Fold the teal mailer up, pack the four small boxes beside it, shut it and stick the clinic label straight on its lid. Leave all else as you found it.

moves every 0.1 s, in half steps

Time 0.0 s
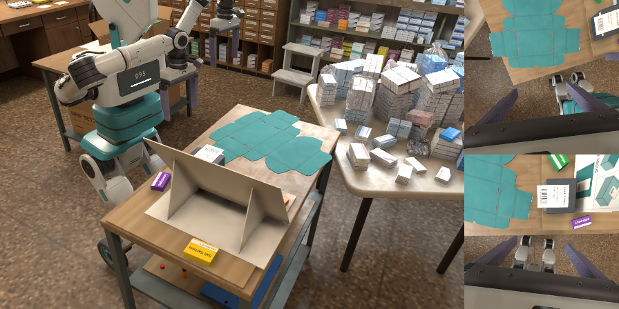C535 R458655528500600500439500421128e401598480 L496631598500600500439500421128e468581666

hold
R500496500 L500494500
R500482500e500482500 L500482500e500482500
R500466500e500464500 L500468500e500464500
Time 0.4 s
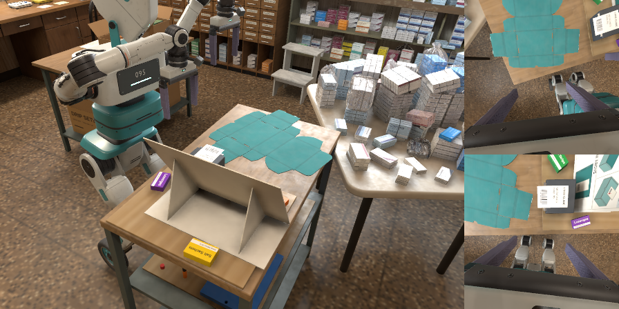C535 R458651528500600500439500421128e401597481 L496628598500600500439500421128e468579666

R500454500e500456500 L500454500e500456500
R500448500e499454503 L500446500e499456496
R500452500e499458503 L500454500e499458498
R500460500e500462500 L500462500e500460500
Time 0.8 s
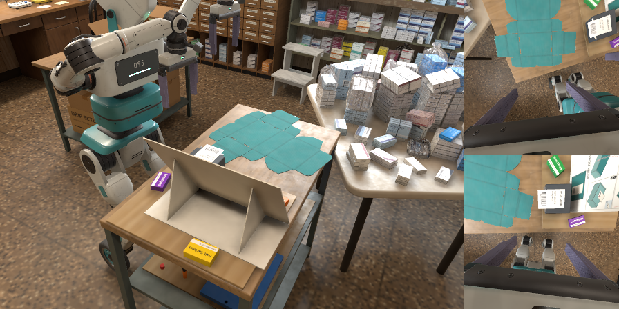C535 R458641528500600500439500421128e401587481 L495618598500600500439500421128e468569666

R500464500e500462500 L500464500e501460502
R500460500e500460500 L500460500e500460500
R500464500e499462498 L500464500e501462502
R500476500e501468497 L500476500e503466503
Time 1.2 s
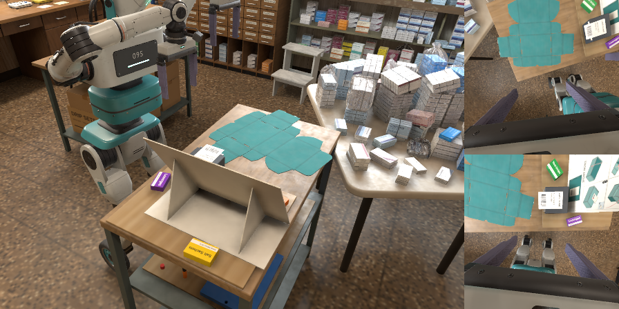C535 R458633528500600500439500421128e401578481 L495609598500600500439500421128e468561666

hold
hold
hold
hold
hold
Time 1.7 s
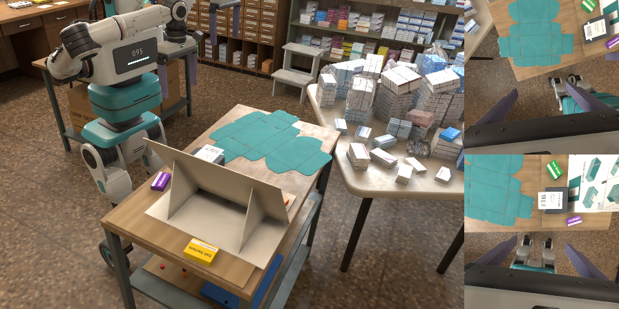C535 R458633528500600500439500421128e401576480 L496609598500600500439500421128e468559666

R497512499500504500485
R496528495502510499460
R491552493504518499460
R486576490505526496460
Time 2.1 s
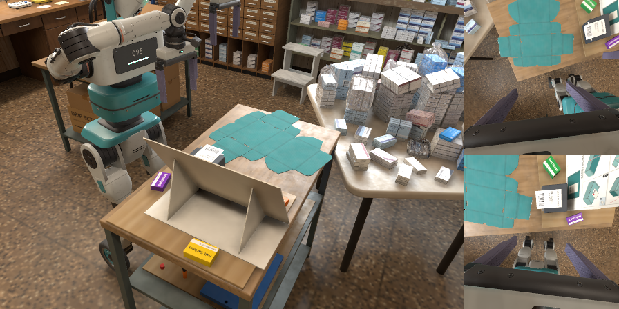C535 R457639528500600501433501426128e400579478 L496609598500600500439500421128e468559666

R483598487507534495500e475536460
R481612483509538495460e473542459
R479618484509540497460e476548462
R479616484510540499460e477552466
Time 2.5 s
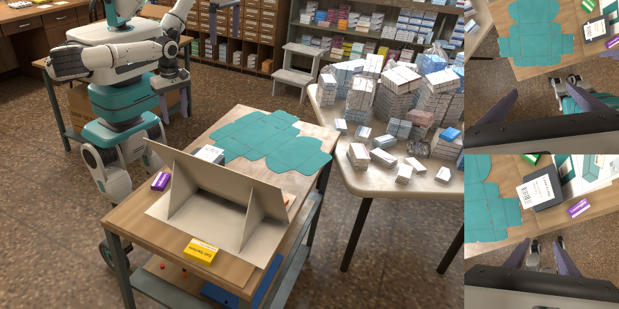C535 R453663524505600506415507448052e395588469 L496609598500600500439500421128e468559666

R482602485510536499460e479548471
R485584488508530497467
R489558493504520499500
R492536496502512499500
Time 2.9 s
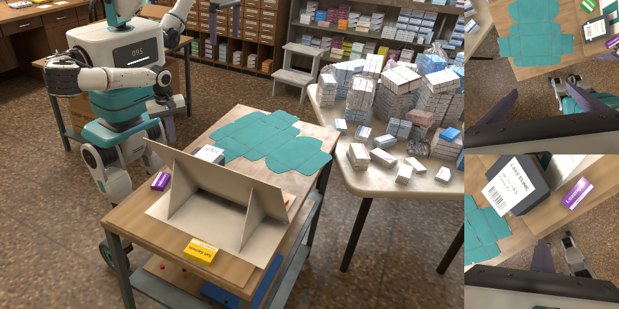C535 R449682522508599511406511469000e391597464 L495609598500600500439500421128e468559666

R499516496
hold
R500498500500500500500
hold
hold
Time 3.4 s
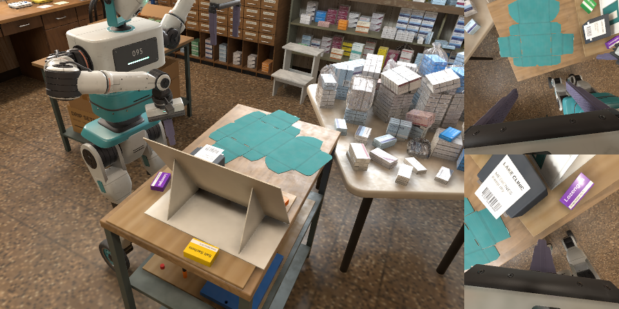C535 R449684522508599511405511471000e391598464 L496609598500600500439500421128e468559666

B500500504
B500500510
B500500518
B500500525
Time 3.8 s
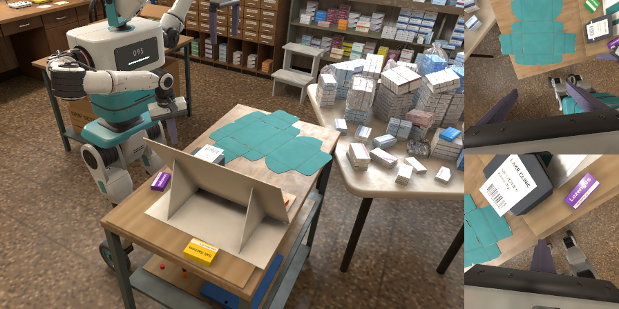C535 R451684524508599511406511468000e395598464 L495609602500600500442500419128e466559668

B500500532
R503500501 B500500539
L499500503 B500500545
B500500551
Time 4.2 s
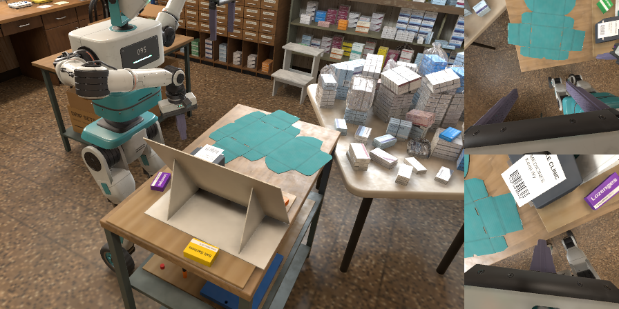C535 R459684533506599512411511456000e409598466 L492609616500600500453500412128e456559677

B500500557
B500500562
B500500566
B500500570
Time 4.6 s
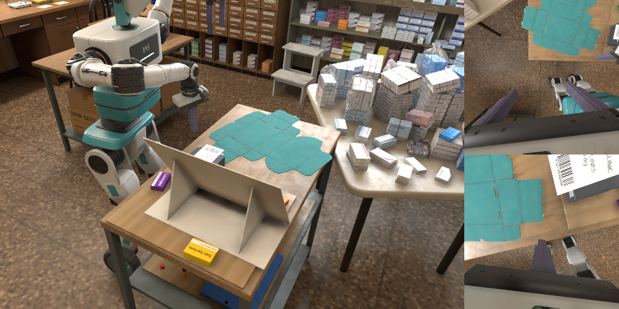C535 R468684548504599513421511439000e432598472 L485609636500600500471500404128e438559689

B500500574
B500500577
B500500579
B500500581
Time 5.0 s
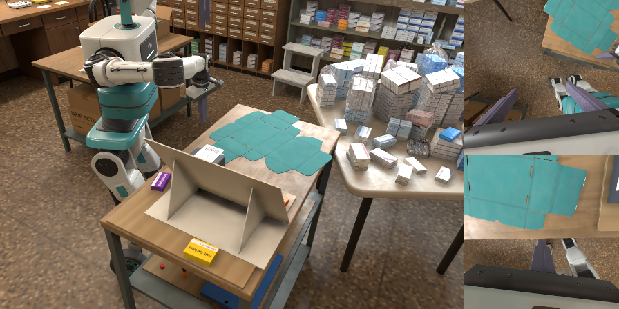C535 R476684572500599514440511420000e464598491 L468609661500600500498500400128e405559700

B500500582
B500500582
B500500582
B500500581
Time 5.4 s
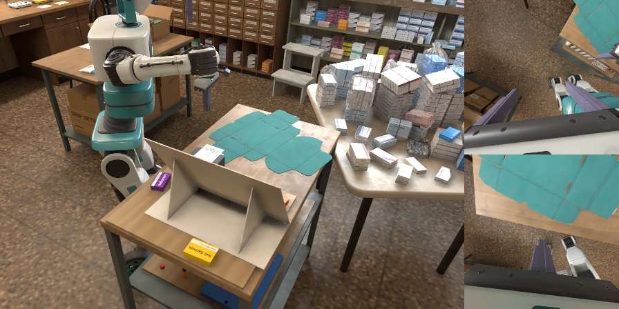C535 R477684592497599513460511409000e480598508 L449609678500600500520500402128e384559701

B500500580
B500500577
B500500574
B500500570
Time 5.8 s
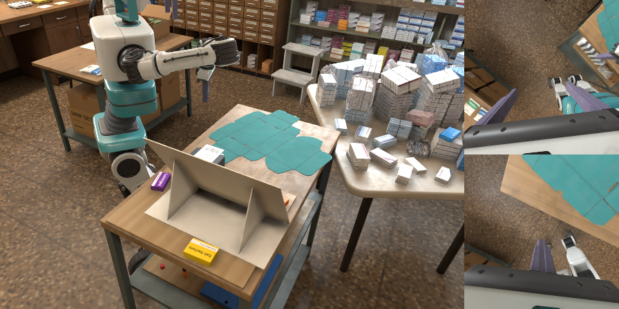C535 R473684614494599512482511402000e497598532 L426609690500600500542500409128e356559698

B500500567
B500500562
B500500557
B500500551
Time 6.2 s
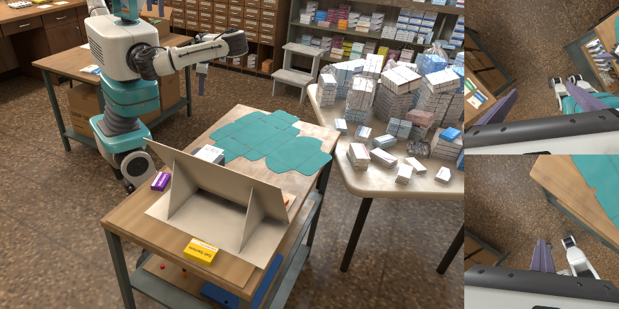C535 R467684629492599511500511401000e505598555 L407609696500600500558500419128e336559690

B500500545
B500500539
B500500532
B500500525
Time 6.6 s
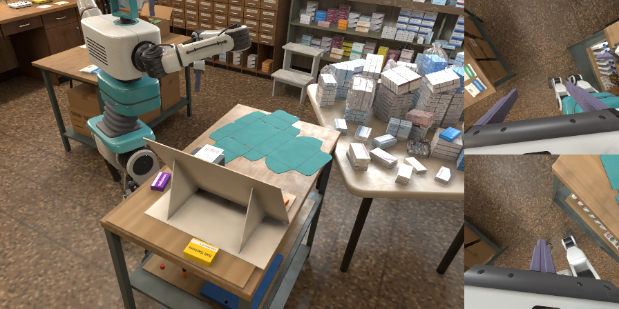C535 R462684638491599510512511401000e508598570 L394609697500600500567500426128e324559683

L502500499 B500500518
B500500511
R501500497 L503500501 B501500504
B510500501
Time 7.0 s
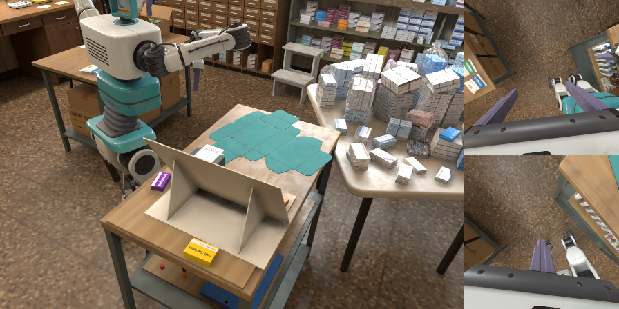C535 R461684640491599510514511402000e509598574 L392609698500600500569500428128e320559681

B525500500
B540500500
R504504505 B549500500
B551500500
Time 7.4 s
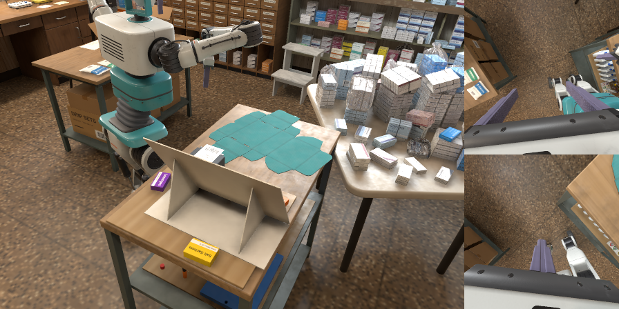C535 R474684653491599510514511402000e520598585 L405609711500600500569500428128e331559691

B545500500
B533500500
B517500500
B504500498
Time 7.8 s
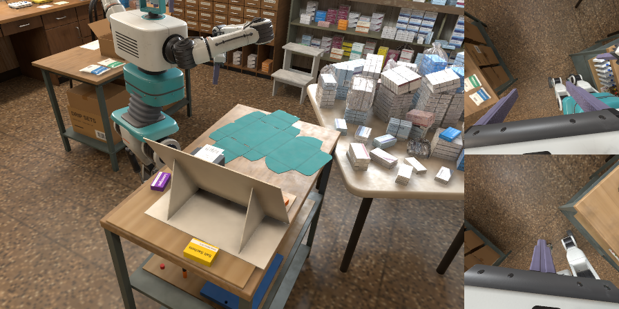C535 R483684662490599510514511402000e531599596 L415609720500600500569500428128e343559702

B498500491
B498500482
B500500473
L504500501 B500500464
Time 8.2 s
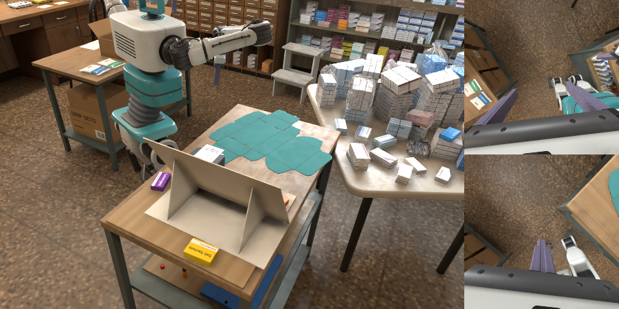C535 R486684656491599510508511401000e530598589 L421609718500600500564500423128e347559705

R502500499 B500500456
B501500449
B501500442
B500500436
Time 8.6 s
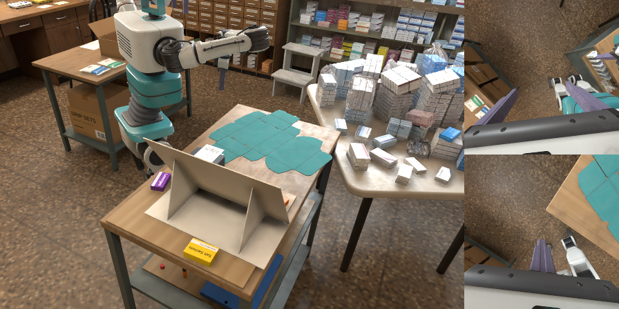C535 R493684643493599512492511401000e526598570 L439609714500600500551500414128e363558713

R499500498 B500500431
L499500498 B500500427
B500500424
B500500421
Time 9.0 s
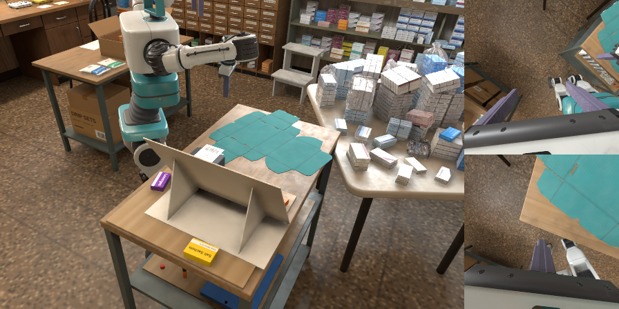C535 R498684622496599513469511406000e514599545 L462609704500600500530500405128e387558720

B500500420
B500500420
B500500421
B500500422
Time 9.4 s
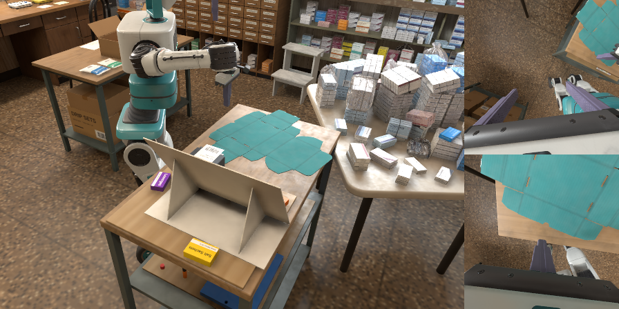C535 R498684597500599514445511418000e490599515 L486609686500600500503500400128e422558721

B500500425
B500500429
B500500434
B500500440
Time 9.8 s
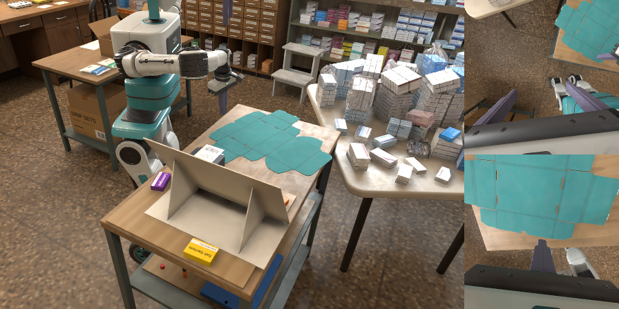C535 R494684579502599514429511431000e469599500 L501609668500600500482500402128e445558716

B500500446
B500500453
B500500461
B500500469
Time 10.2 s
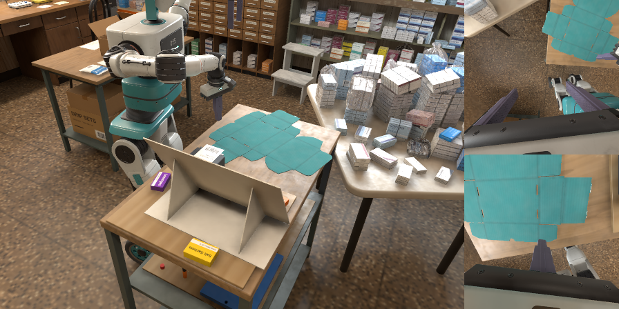C535 R490684568504599513421511440000e455599494 L507609656500600500470500405128e458558710

R501500502 B500500477
L499500503 B500500486
R501500502
hold
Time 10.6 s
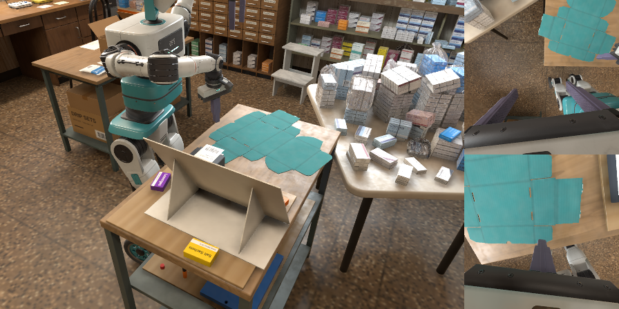C535 R489684566504599513419511442000e452599493 L508609654500600500467500405128e461559709

hold
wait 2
L502500499
L511504500501502496500
L524510502500504489500e494500502
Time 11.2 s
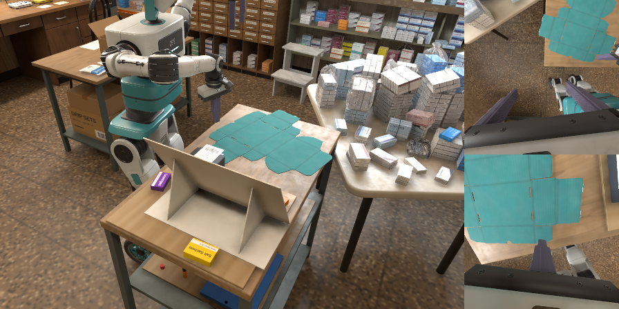C535 R489684566504599513419511442000e453598493 L509609654501600500467501406128e461559709

L540514505500508483500e491498503
L556518508502514476500e491498503
L570520511504518469500e489500504
L582518516506522464500e484500503
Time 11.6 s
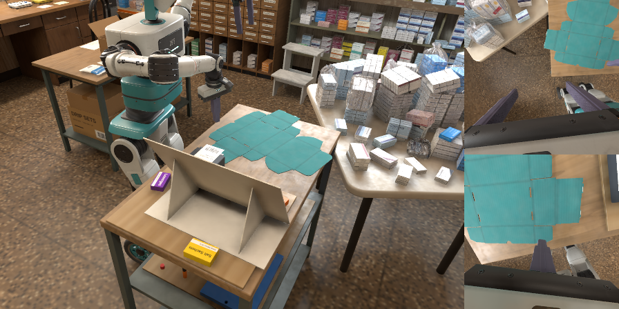C535 R489684566504599513419511442000e453598493 L521613655518598501459508409128e459558710

L593514518511528458500e482500504
L601510521516536454500e483500506
L604502525521542452500e482502509
L603494527529548449500e481504511
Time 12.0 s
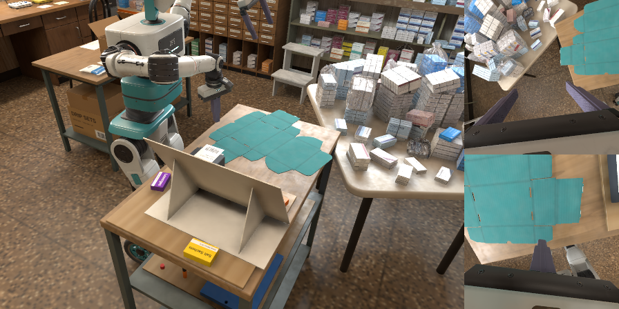C535 R489684566504599513419511442000e453599493 L546615661554584502442539429128e454559712

L597490523536554447500e481506511
L585488512541560449500e481506513
L568490499545564454500e483506512
L545494484547566458500e483506512
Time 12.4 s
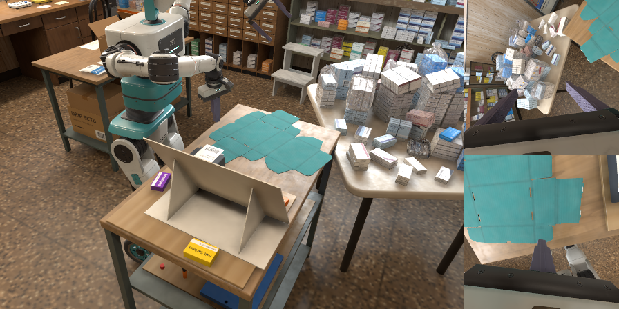C535 R489684566504599513419511442000e453598493 L561613663578563495439573469128e452560714

L523504470548568462500e485508512
L503514461547566466500e487508511
L489524457543562472500e489508510
L480532461539558478500e493510509
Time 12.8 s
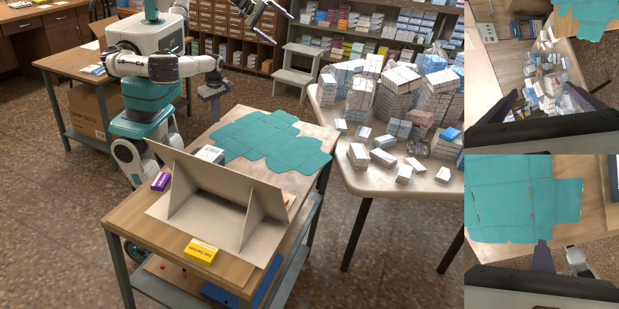C535 R489684566504599513419511442000e453599493 L562617654583546470462587531128e449562716

L473536467536552483500e494508508
L472538474531544485500e498506507
L474538480526536489500e502506506
L476536485523530492500e501506504
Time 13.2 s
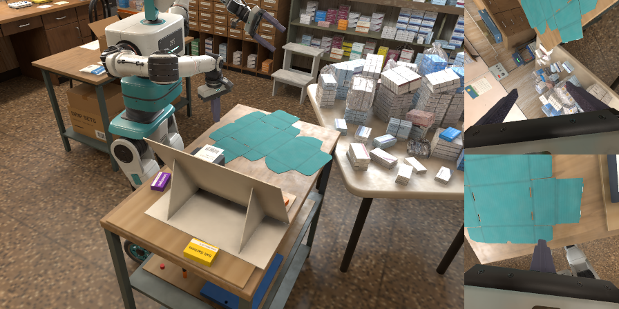C535 R489684566504599513419511442000e453598493 L557625649577546456484581556128e449563718

L479530488517524494500e501502502
L482522491511516496500e501500502
L490514495508510499500
hold
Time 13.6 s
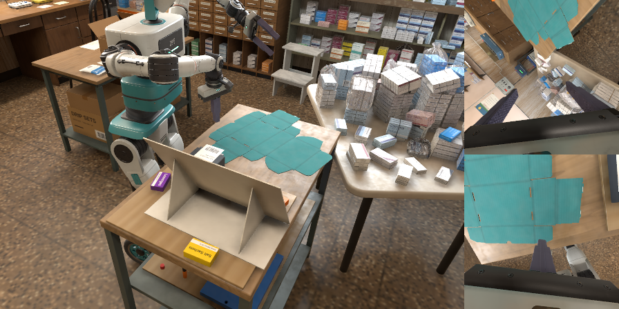C535 R489684566504599513419511442000e453598493 L553630647572548450495575566128e449564718

L501500502500500500500
hold
hold
hold
hold
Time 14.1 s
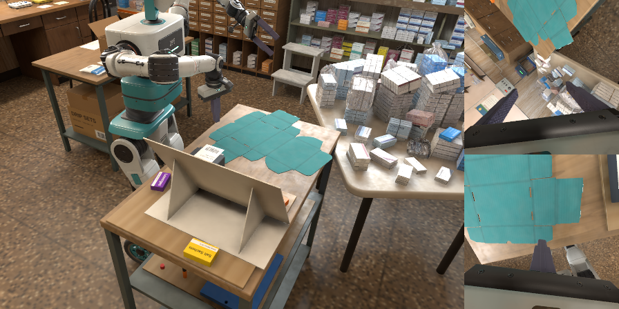C535 R489684566504599513419511442000e453598493 L553630647572548450495575566128e449564718

L502496499501504496500
L502488499503510490500
L501482497503516484500
L501480496503522480500
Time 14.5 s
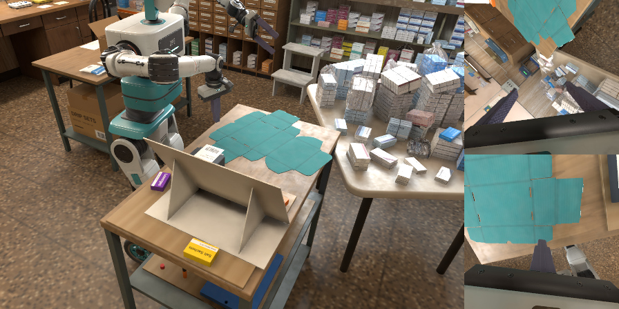C535 R489684566504599513419511442000e453598493 L554627647572544446505574567128e448567721

L500480494506528475500
L497480491508532468500
L490484484510536462500
L483490476514542457500
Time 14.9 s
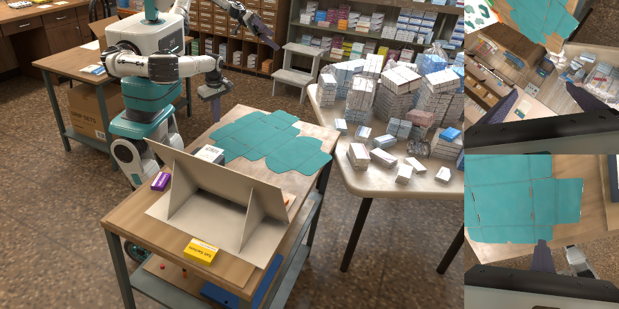C535 R489684566504599513419511442000e453598493 L553623645566531431538565566128e448581730

L476500468517546452500
L470512458520550448500
L464524445522554443500
L455538433525558440500e557588505
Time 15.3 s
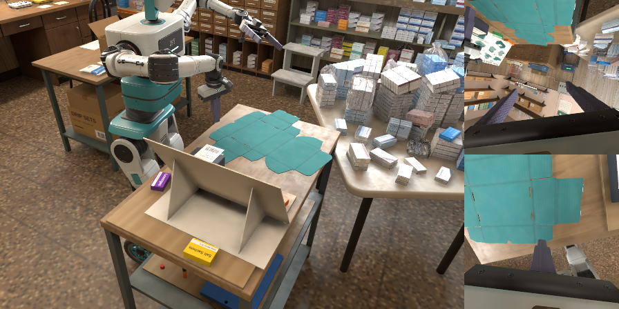C535 R489684566504599513419511442000e453598493 L546626635545520413581531550128e454599736

L445552424526562436500e565592498
L440564420529568432500
L435574419532570429500
Re500498500 L435586425534572429500e588550460
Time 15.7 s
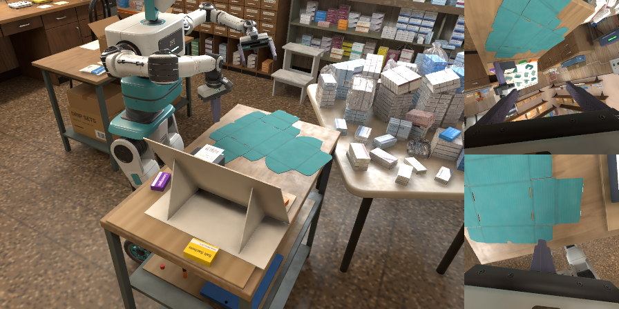C535 R489684566504599513419511442000e453599493 L533639618509526404597476502128e471618733

L439592437536574428500e589530452
L448596448539580425500e595516439
L463598467540578428500e587502435
L482590485540572433500e577486435
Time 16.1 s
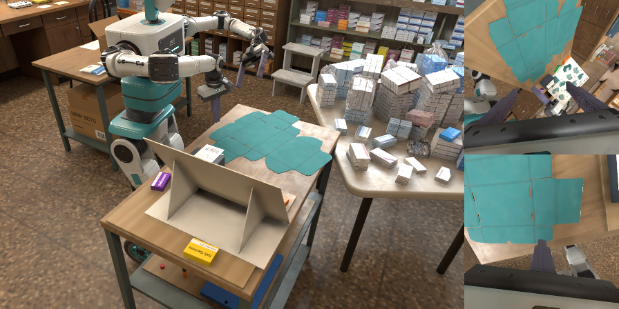C535 R489684566504599513419511442000e453598493 L522660607478556420555439442128e490622720

L501580502541570437500e566476436
L518566515541564443500e559470434
L531552523541558447500e546462439
L540536530539552454500e536462447
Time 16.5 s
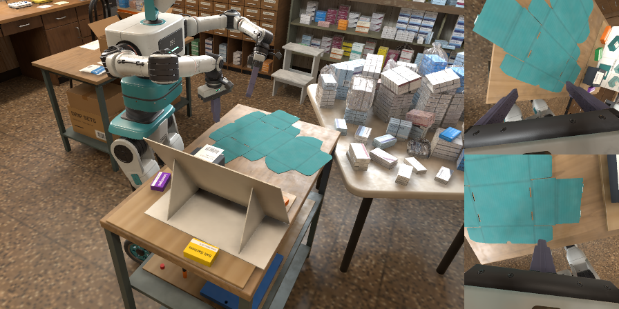C535 R489684566504599513419511442000e453598493 L525675609478586454491452413128e503615706

L543520531535544462500e529466451
L544510527531534468500e521466458
L538504523525526474500e516472467
L530500519519518483500e510480475
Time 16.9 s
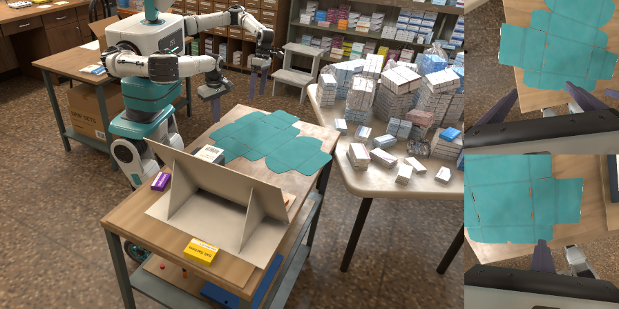C535 R489684566504599513419511442000e453598493 L535678616493598483455482413128e509607695

L519498510511510490500
L506498504505504496500
hold
hold
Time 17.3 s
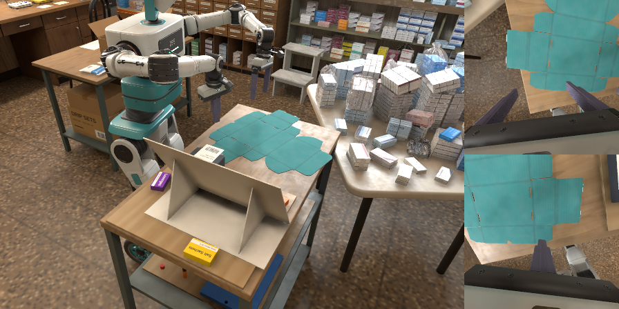C535 R489684566504599513419511442000e453598493 L536678617496599487451486414128e509607694

hold
R500508500 L500516500500500500460
R501520502 L500532500500500500460
R501534502 L499554498500500500460
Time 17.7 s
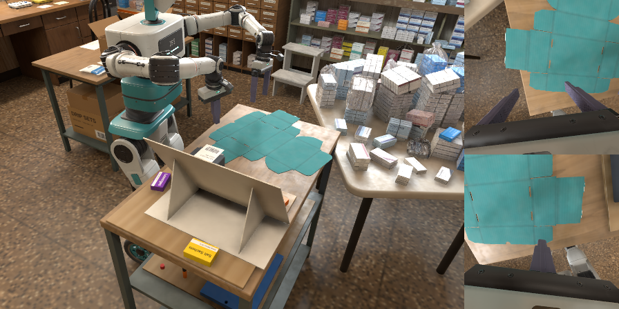C535 R489687567505599513419511442000e453600493 L536682617496599487451486414111e509608694

R501542502500498500500 L497570499500500500460
R503538501 L500562500500500500460
R503524501 L502540499499500498460
R500512500 L500518500499500498460
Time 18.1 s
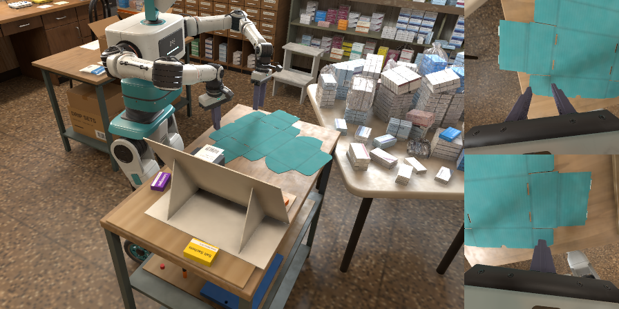C535 R489694567504599513420511441000e455604494 L536694616496599487451487414041e510613693

L498506501500500500460
L500500500500500500467
hold
hold
hold
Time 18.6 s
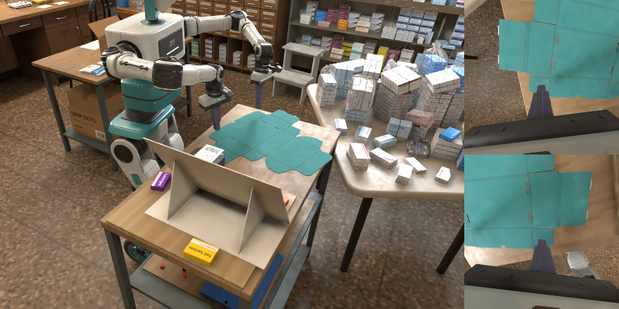C535 R489694567504599513420511441000e455604494 L536694617496599487451487414000e510614693

R500508500 L500508500
R500518500 L500518500
R501532502 L501532502
R501540502 L501538502
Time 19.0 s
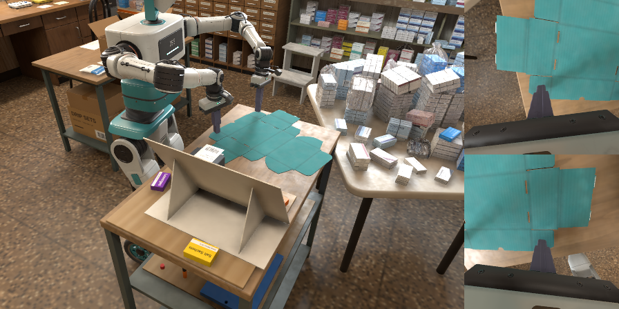C535 R489700567504599513420511441000e456608495 L536700617496599487451487414000e510616693

R500534500 L501534502
R500522500 L502522499498500501500
R500512500 L500512500
Le501498497
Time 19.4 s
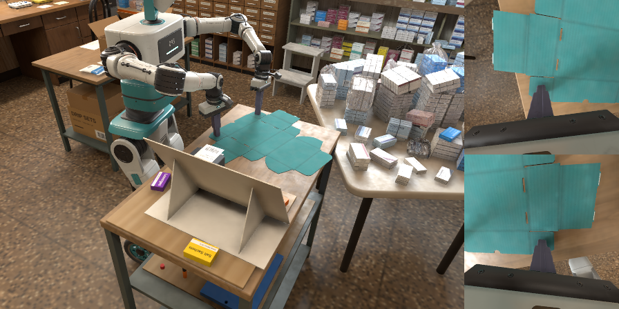C535 R489702567505599513420512441000e457609495 L536702617496599486451486414000e510618693

hold
hold
R502510495500496500500 L494510502501496502500
R505510490500492500500 L489512504501490502500
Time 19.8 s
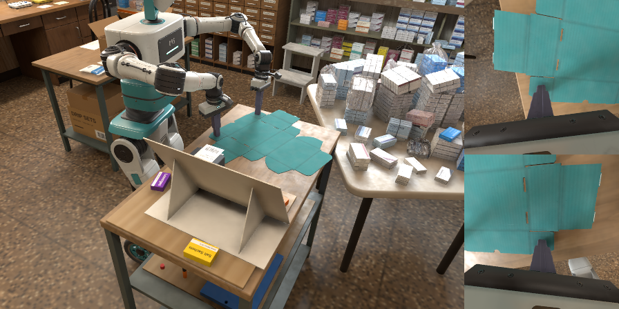C535 R489702567505599513421512440000e457609495 L536702617496599486453486413000e510617693

R511510477500484500500 L473512507501484504500
R517510464499476498500 L458512508502476506500
R524510453499468496500 L450512507503466508500
R529512449498462494500 L443512506501462510500
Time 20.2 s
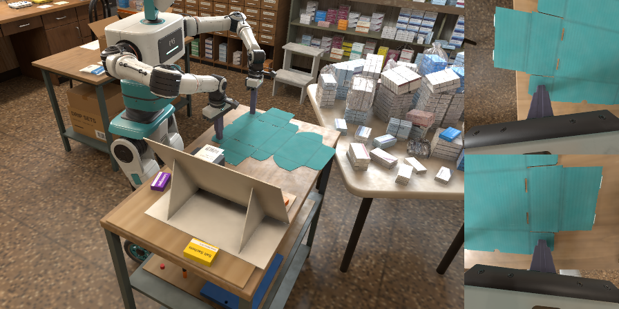C535 R493702560504599514435513425000e454609492 L529702618497599486472486405000e509616696

R532512453498464494500 L448512502501466510500
R530510460497472497500 L455512499503472508500
R523512470497480497500 L469512496502480506500
R516510479497488499500 L478510497500486506500
